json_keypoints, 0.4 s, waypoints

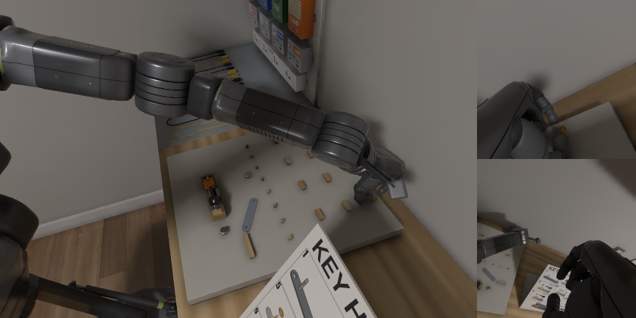R 299 45 563, 0 0 -100, 100 0 0, 11, tips 18 29 106, 17 65 108, 6 44 74, -10 40 66, -21 39 60. L 696 158 32, 1 0 -100, -90 -43 0, 9, tips 17 -29 106, 18 -63 108, 6 -43 74, -10 -40 66, -22 -39 60. Base. Camera 472 -204 533, -8 71 -70, 99 -1 -12
{"right": {"points": [299.4, 45.6, 682.6, 283.6, 45.2, 562.6, 314.6, 45.1, 562.6], "thumb": [17.6, 28.5, 106.3], "index": [17.4, 65.3, 107.7], "middle": [6.1, 43.8, 74.2], "ring": [-10.2, 40.0, 66.3], "little": [-21.0, 39.1, 60.0]}, "left": {"points": [695.2, 157.7, 152.3, 682.8, 151.4, 32.3, 709.0, 163.9, 32.4], "thumb": [17.3, -29.4, 106.3], "index": [17.6, -63.5, 107.9], "middle": [6.4, -43.4, 74.0], "ring": [-9.8, -40.3, 66.1], "little": [-21.7, -39.0, 59.7]}, "base": [0.0, 0.0, 0.000]}

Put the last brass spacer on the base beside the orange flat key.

{"right": {"points": [299.3, 45.7, 682.6, 283.5, 45.3, 562.6, 314.7, 45.3, 562.6], "thumb": [17.8, 27.8, 106.5], "index": [17.3, 65.4, 107.7], "middle": [6.1, 43.9, 74.8], "ring": [-10.3, 40.8, 65.9], "little": [-20.4, 38.8, 59.9]}, "left": {"points": [694.7, 157.6, 141.9, 683.1, 151.9, 21.9, 707.5, 163.5, 22.0], "thumb": [17.4, -30.5, 106.2], "index": [17.9, -62.4, 107.8], "middle": [5.7, -43.6, 74.0], "ring": [-10.5, -40.2, 66.0], "little": [-21.2, -39.1, 59.2]}, "base": [0.0, -0.1, 0.000]}
